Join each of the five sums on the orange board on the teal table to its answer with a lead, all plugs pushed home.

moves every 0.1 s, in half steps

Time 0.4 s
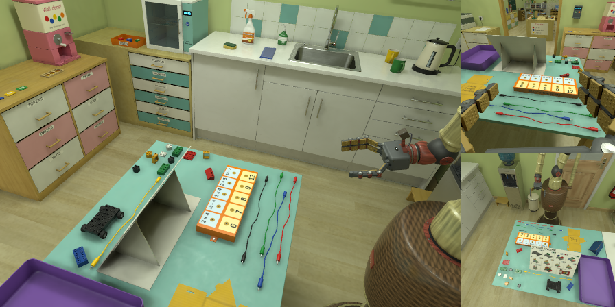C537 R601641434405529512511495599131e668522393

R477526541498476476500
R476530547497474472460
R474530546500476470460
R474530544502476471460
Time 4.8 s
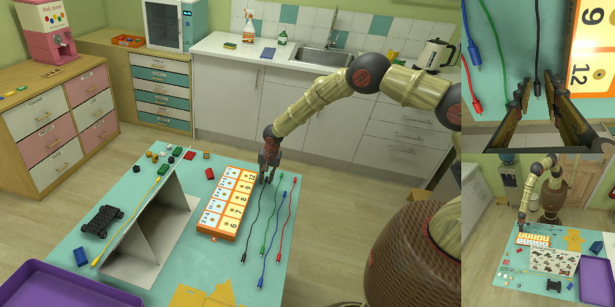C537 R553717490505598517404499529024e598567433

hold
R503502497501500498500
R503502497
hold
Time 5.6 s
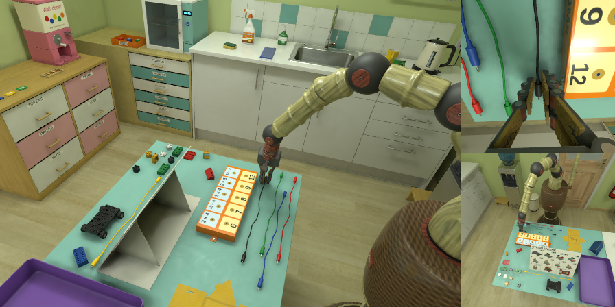C537 R553717491505598518404499529012e598568433

hold
hold
hold
R504484493491500501500
R501466490484502503500
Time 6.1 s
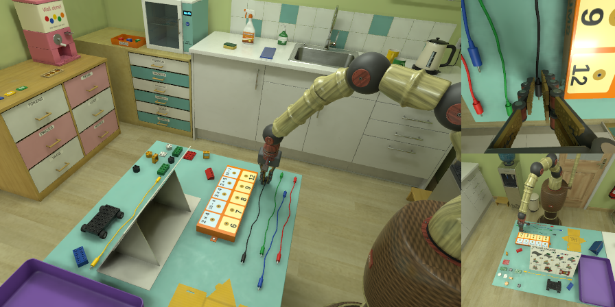C537 R553717490505599515404500529012e599567433

R491450497476506509500
R485448499467510510500
R480452502464514513500
R478458503465514515500
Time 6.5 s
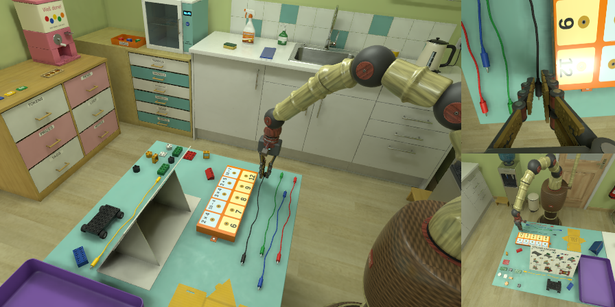C537 R551708490499600497406500534012e603564438

R478462503465514515500
R477460505467514516500
R477462505466516518500
R480466504468516519500
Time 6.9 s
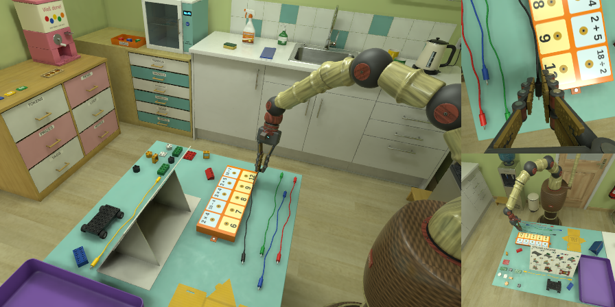C537 R545700491485594470411500546012e606569446

R480472502468516519500
R480474504470516519500
R480478502469518521500
R480478502471518522500
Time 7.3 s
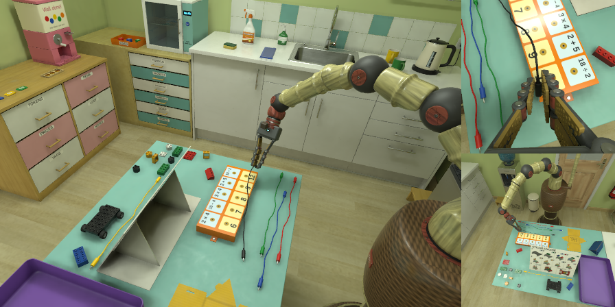C537 R541696492471584455416500555012e610576453

R478484501471518522500
R478486501473520523500
R477490499473520524500
R478490497474520525500
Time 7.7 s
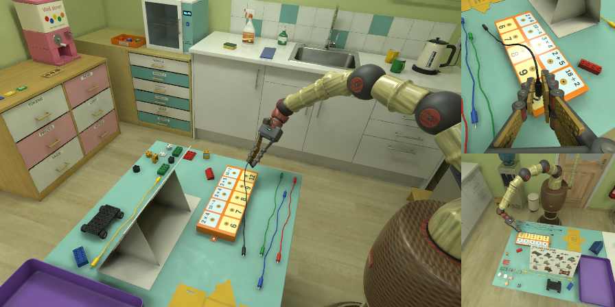C537 R535693493449565443426500567012e614585459

R474496491476520526500
R468498487476518526500
R459506477476516528500
R452510469478516528500
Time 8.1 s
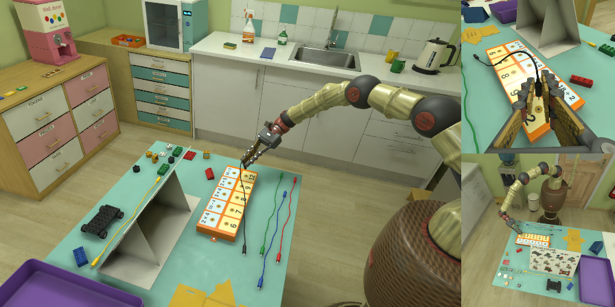C537 R528693490431542441435500576012e615595461

R445516458478512528500
R442518455481510525500
R452520460487506519500
R469514473492504512500
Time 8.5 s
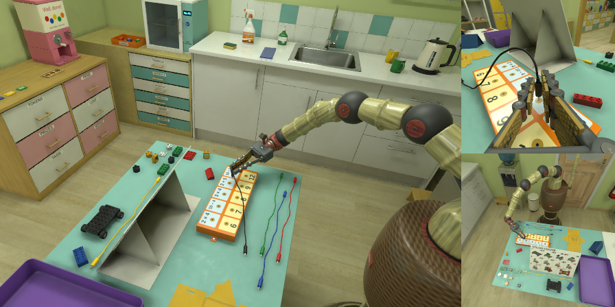C537 R516698482422521442440500580012e610608459

R488506485496502507500
R498500493
hold
hold
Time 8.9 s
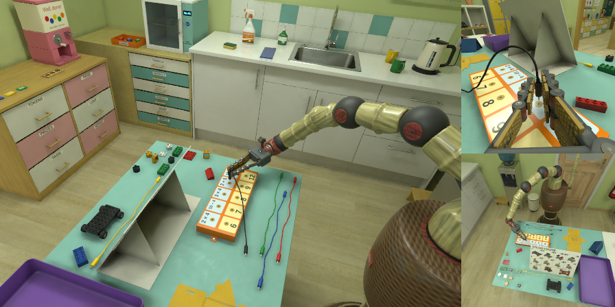C537 R514700481420518442441500581012e609611459

hold
hold
R501494496
R502492494
hold
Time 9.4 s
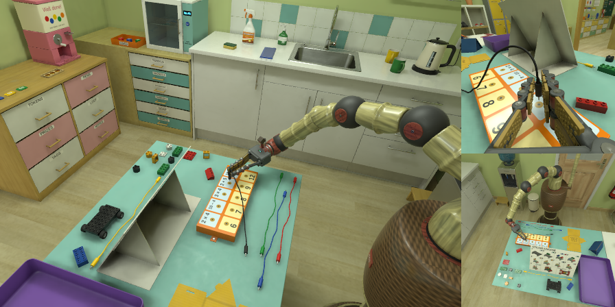C537 R514699480420518442441500581012e609610459

hold
hold
R501504496
R501512496
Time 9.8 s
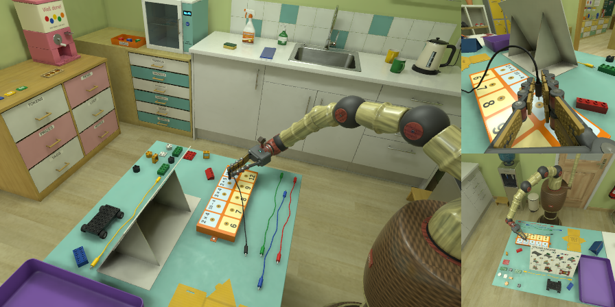C537 R514699480421518442441500581012e609611459

R501512496
R501506498
R501504498
R501504496
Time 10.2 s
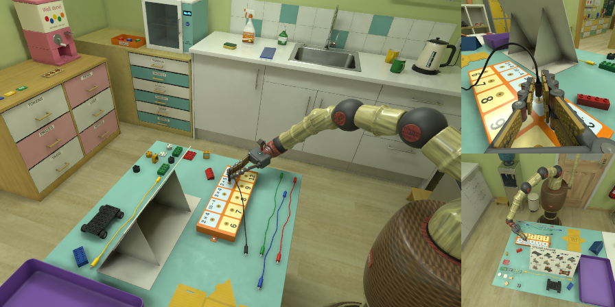C537 R514703480421518442441500581012e609614459

R501502496
R501506496
hold
hold
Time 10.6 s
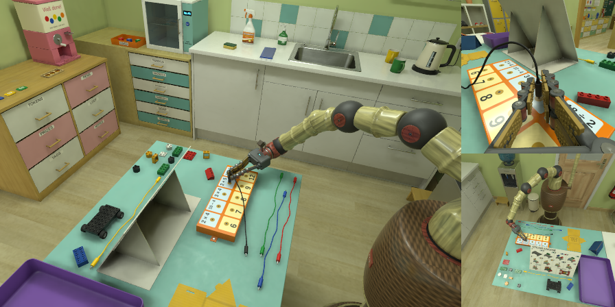C537 R514704480420518442441500581012e609615459

hold
hold
hold
hold
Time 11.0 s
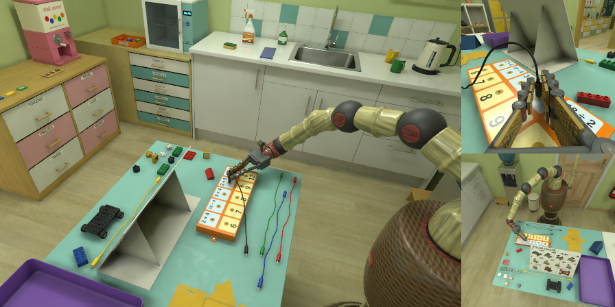C537 R514704480420518442441500581012e609615459

hold
R501502496
R501506496
R501508496
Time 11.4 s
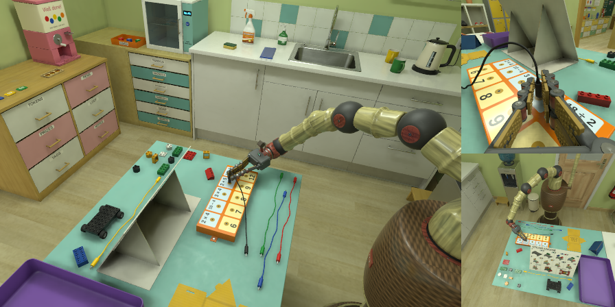C537 R514704480420518442441500581012e609616459

R501510496
R501514496
R501514496
R502510494
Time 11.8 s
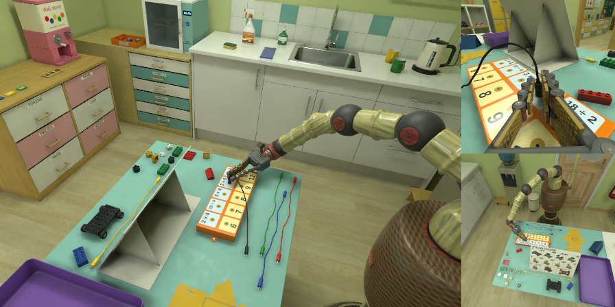C537 R514706480421517442441500581012e609619459

hold
hold
hold
hold
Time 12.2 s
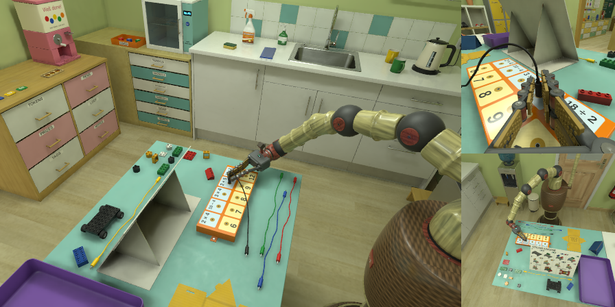C537 R515706480420516442441500581012e609619459

hold
R501502496
R501494496501500496511
R501492496
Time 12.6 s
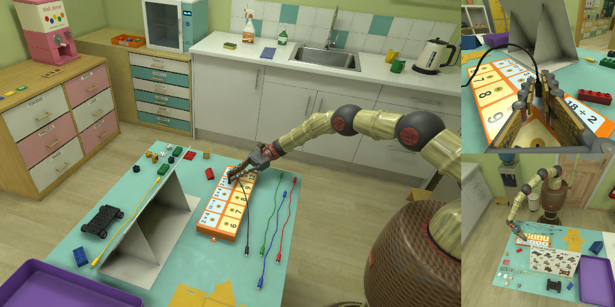C537 R514706480421517442441500581012e609618459

hold
hold
hold
hold
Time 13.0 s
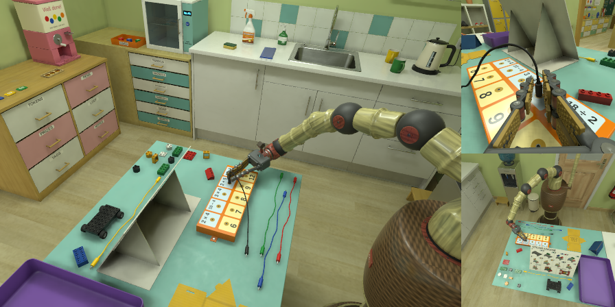C537 R514706480421518442441500581019e609617459

hold
hold
R506494500503500499507
R526482515507500492500
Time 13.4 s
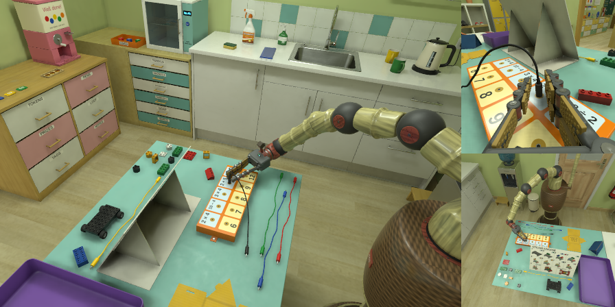C537 R515705480421519442441500581026e609616459

R548468531513500481500
R563458532519498475500
R564458522522494472500
R550464496523488470500
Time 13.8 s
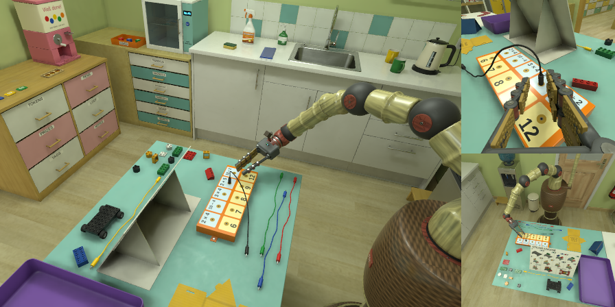C537 R527698487426538445440500580030e614596460

R533472471523484470500
R519478445522480472500
R511480432524478474500
R502482420523476476500
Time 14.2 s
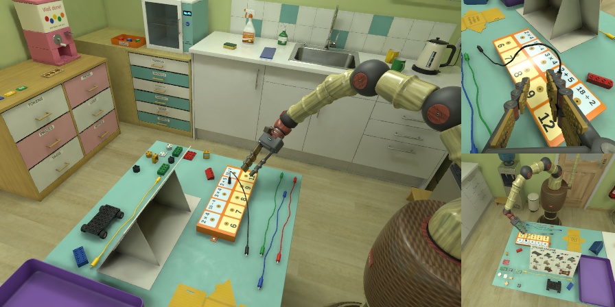C537 R531694479441558445432500573030e612576453

R497486410522474478500
R494490407524474479500
R492492406524474481500
R493494404523474483500
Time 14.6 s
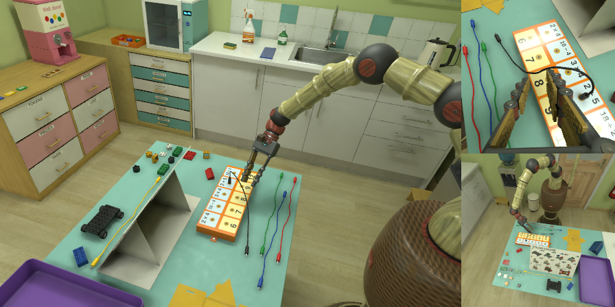C537 R530692458464578449418499558030e604562438

R495498405525474483500
R495500405527474484500
R495502405528476486500
R495506403527476488500
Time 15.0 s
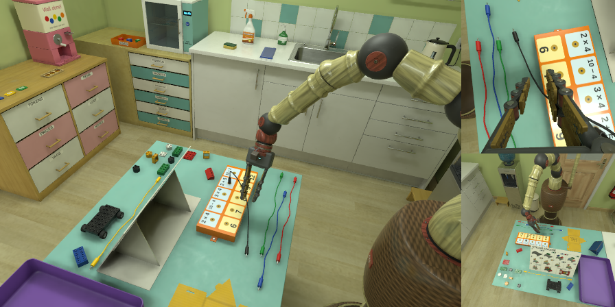C537 R529693437482590461409499541030e597552421

R495506403527476488500
R495510405527476488500
R495512405529476491500
R497514404528476493500
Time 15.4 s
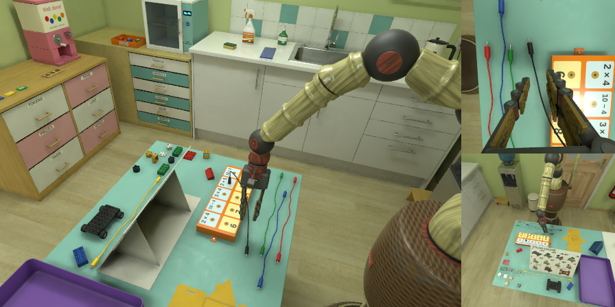C537 R527696416495598480403500524030e591546402

R498512406527476495500
R499512417524478498500
R497510434522478499500
R500504464513466500500
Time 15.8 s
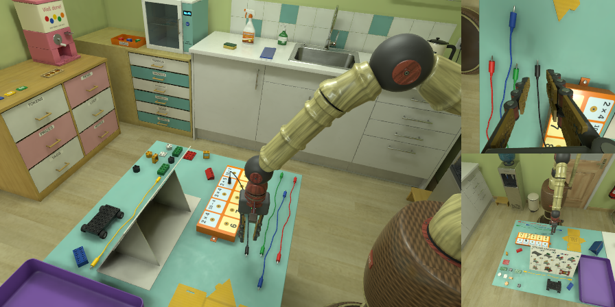C537 R526699398500600499400500507030e587545385

R503500491503450499500
R503496503498424499500
R503496503498402499500
R504496501500392500500
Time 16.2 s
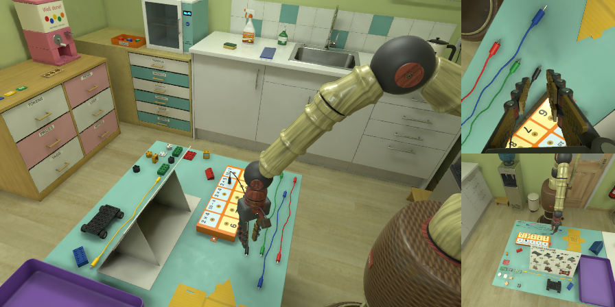C537 R526700397500600500412501453030e587545384

R502498501500392500500
R502498501500392500500
R502496501498390499500
R502496501498390499500
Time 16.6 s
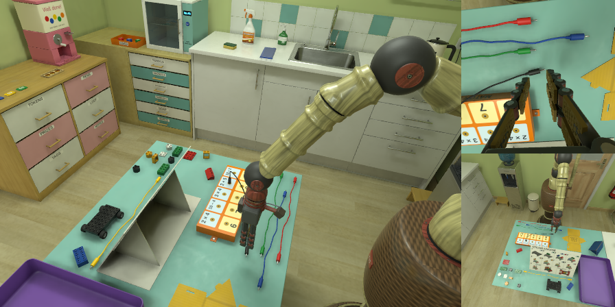C537 R526700396500600500475500403030e587545384

R501496503500390500500
R504498501500390500500
R502496501500392500500
R502496501500392500500
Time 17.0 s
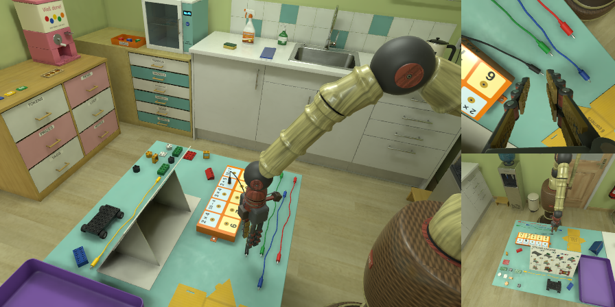C537 R526700397501600500555500416030e587545384

R502496501499394502500
R504498501499412502500
R504498501497436501500
R503500503490460503500
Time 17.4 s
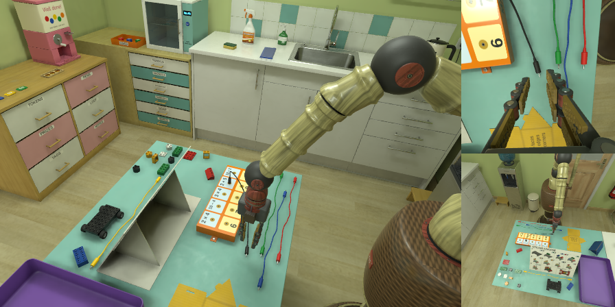C537 R526700397500600499594500467030e587545384

R502502505482476504500
R504504506477480505500
R502504505477482505500
R503500503486490504500
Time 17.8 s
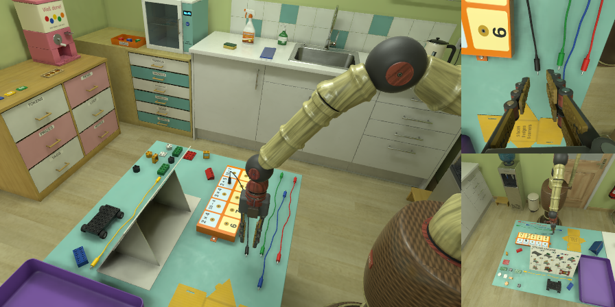C537 R526701398498599484599499484030e587547391

hold
hold
hold
hold
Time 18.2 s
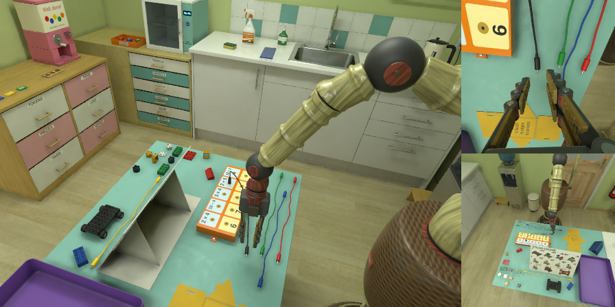C537 R527701398497598482599500485030e588548392

hold
R501498503
R502498505
R504496506
hold
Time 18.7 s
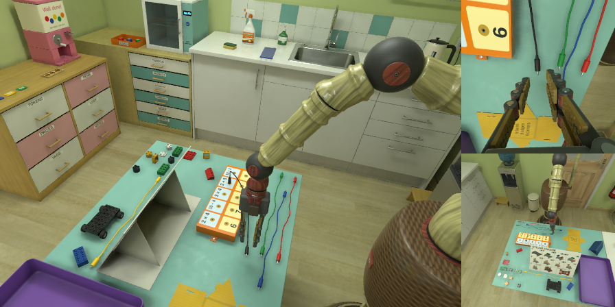C537 R527702398498598482599500485030e588548392

hold
hold
R504526518500500500494
R507556534
R507568530
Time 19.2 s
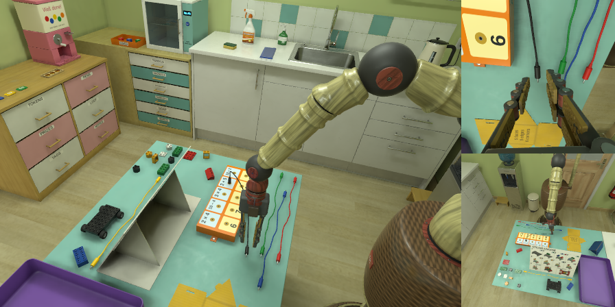C537 R527708402498598482599499485030e585553395

R503558516
R505538504
R504520499
hold
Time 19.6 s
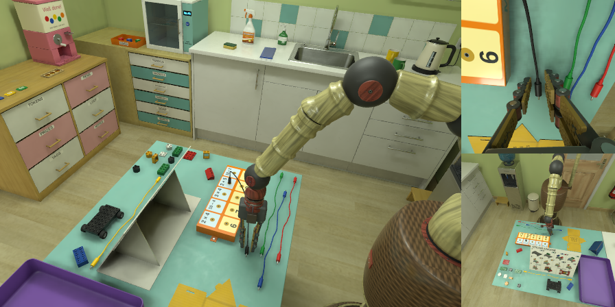C537 R527717404498598482599499485024e582560397

R502502501499498502476
hold
hold
hold
